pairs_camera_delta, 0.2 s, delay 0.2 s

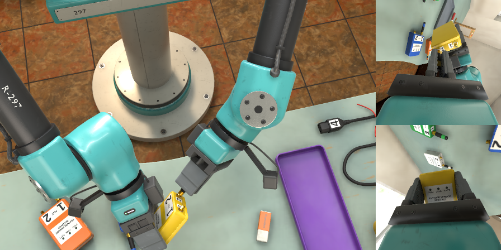R -61 185 721, 40 81 42, -11 -41 90, 65. L 3 99 712, -58 76 28, -39 4 -92, 9. Camera 883, 0 -37 -93

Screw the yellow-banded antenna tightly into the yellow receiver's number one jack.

R: position x=+0 y=+0 z=+0 rotation rx=+0.0 ry=+0.1 rz=-0.1 grip=-10 | L: position x=+1 y=-1 z=+0 rotation rx=-0.8 ry=+0.6 rz=+0.3 grip=+14
